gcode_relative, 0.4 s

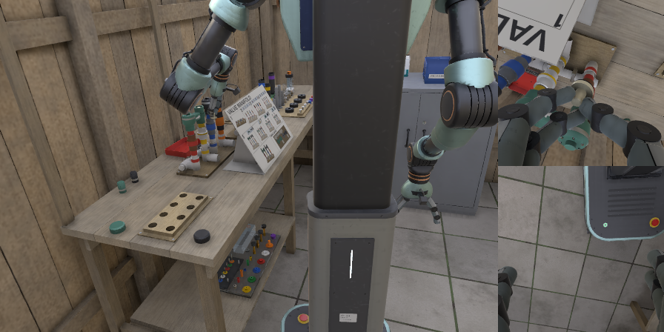R 119 -236 750, 0 0 -100, 0 100 0, 126, tips 0 -75 146, 12 74 147, -12 74 147. L 415 452 1047, 20 35 -91, -98 5 -19, 0, tips 0 7 145, 12 -14 148, -12 -2 144. Base. Camera -893 129 1451, 89 13 -43, 11 -99 -8

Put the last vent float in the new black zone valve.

T2 G91 G1 X86.5 Y12.9 Z34.3 A0.1 B0.4 C-10.5 S0.0
T2 M100 (thumb) 0.0 1.0 1.0
